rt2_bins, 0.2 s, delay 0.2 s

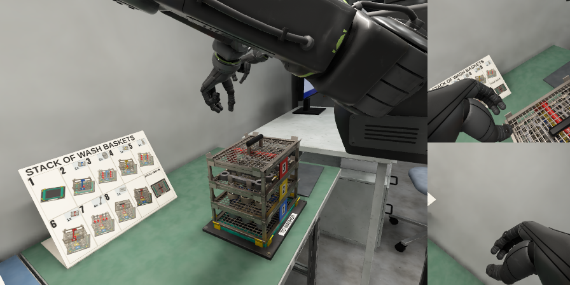R 564 -278 431, 37 0 -93, 93 0 37, 15, tips 13 26 105, 20 53 105, 5 53 105, -8 34 56, -18 33 50. L 404 61 389, -8 -27 -96, -100 1 8, 23, tips 13 -22 104, 20 -57 106, 6 -57 105, -8 -34 55, -18 -33 50. Base. Camera 44 579 502, 59 -75 -31, -80 -59 -8

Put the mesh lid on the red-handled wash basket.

1 128 128 128 128 128 128 208 128 128 128 128 128 128 128 128 128 128 128 128 128 128 128 128 128 128 128 128 128 184 128 128 128 128 128 128 128 128 128 128 128 128 128 128 128 128 128 128
